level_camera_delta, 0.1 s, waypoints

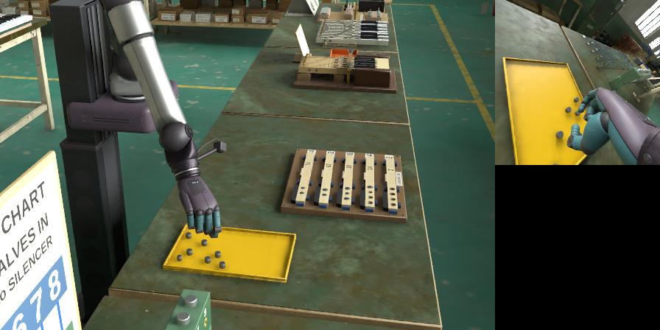R -98 748 1224, 0 100 0, 50 0 -86, 14, tips 17 27 106, 17 68 107, 6 43 74, -10 40 66, -22 39 59. Base. Camera 1621, 0 42 91, 100 0 0

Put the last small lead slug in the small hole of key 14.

R449511468500498500501t500500500i501500500m500500500r500500499l501501499 B501500500
